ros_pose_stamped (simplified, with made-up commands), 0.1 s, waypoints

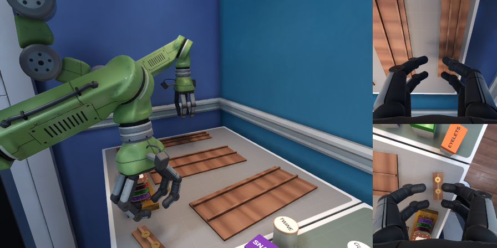R 284 -208 87, 5 -14 -99, -94 -34 0, 26, tips 18 -23 130, 18 20 130, -18 20 130, -18 -19 130. L 516 258 140, 0 0 -100, -3 100 0, 28, tips 18 22 146, 18 -22 146, -18 -22 146, -18 22 146. Base. Camera 241 -589 386, 30 90 -31, 94 -33 -5
right_pose: {position: {x: 0.2845, y: -0.2076, z: 0.0871}, orientation: {x: 0.817, y: -0.572, z: 0.062, w: 0.042}}
right_gripper: {position: 0.0264}
right_thumb: {thumb_x: 0.0184, thumb_y: -0.0229, thumb_z: 0.1304}
right_index: {index_x: 0.0184, index_y: 0.0195, index_z: 0.1303}
right_middle: {middle_x: -0.0184, middle_y: 0.0197, middle_z: 0.1302}
right_ring: {ring_x: -0.0184, ring_y: -0.0191, ring_z: 0.1301}
left_pose: {position: {x: 0.5161, y: 0.2581, z: 0.1396}, orientation: {x: 0.015, y: -1.000, z: -0.001, w: 0.001}}
left_gripper: {position: 0.0278}
left_thumb: {thumb_x: 0.0184, thumb_y: 0.0220, thumb_z: 0.1465}
left_index: {index_x: 0.0184, index_y: -0.0218, index_z: 0.1465}
left_middle: {middle_x: -0.0184, middle_y: -0.0219, middle_z: 0.1464}
left_ring: {ring_x: -0.0184, ring_y: 0.0218, ring_z: 0.1465}
base: {forward: 0.0000, left: 0.0000, turn_left: 0.000}

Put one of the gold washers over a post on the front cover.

right_pose: {position: {x: 0.2873, y: -0.2298, z: 0.0771}, orientation: {x: 0.825, y: -0.559, z: 0.072, w: 0.044}}
right_gripper: {position: 0.0237}
right_thumb: {thumb_x: 0.0184, thumb_y: -0.0215, thumb_z: 0.1301}
right_index: {index_x: 0.0184, index_y: 0.0205, index_z: 0.1303}
right_middle: {middle_x: -0.0184, middle_y: 0.0207, middle_z: 0.1303}
right_ring: {ring_x: -0.0184, ring_y: -0.0211, ring_z: 0.1301}
left_pose: {position: {x: 0.5160, y: 0.2580, z: 0.1389}, orientation: {x: 0.014, y: -1.000, z: 0.000, w: 0.001}}
left_gripper: {position: 0.0282}
left_thumb: {thumb_x: 0.0184, thumb_y: 0.0207, thumb_z: 0.1461}
left_index: {index_x: 0.0184, index_y: -0.0215, index_z: 0.1463}
left_middle: {middle_x: -0.0184, middle_y: -0.0215, middle_z: 0.1463}
left_ring: {ring_x: -0.0184, ring_y: 0.0217, ring_z: 0.1464}
base: {forward: 0.0001, left: -0.0006, turn_left: 0.000}
